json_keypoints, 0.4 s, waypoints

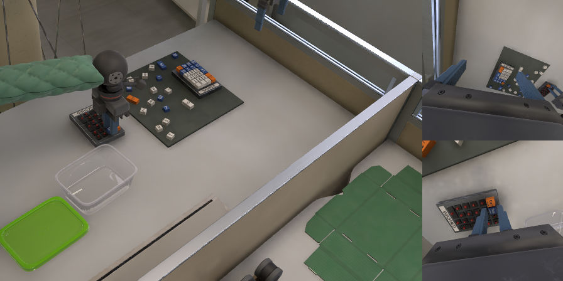R 648 -204 45, 0 0 -100, 98 -19 0, 22. L 821 258 286, 0 0 -100, 0 -100 0, 110. Camera 1389 -927 1088, -35 60 -72, 78 61 13
{"right": {"points": [647.8, -204.5, 164.7, 627.0, -200.5, 44.8, 668.0, -208.4, 44.7]}, "left": {"points": [820.8, 257.7, 405.9, 820.6, 192.9, 285.8, 820.5, 322.9, 285.9]}}

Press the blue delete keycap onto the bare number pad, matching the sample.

{"right": {"points": [616.3, -87.1, 175.5, 594.4, -93.1, 55.6, 637.5, -81.1, 55.4]}, "left": {"points": [821.1, 258.3, 405.4, 820.9, 193.5, 285.3, 820.8, 323.5, 285.6]}}
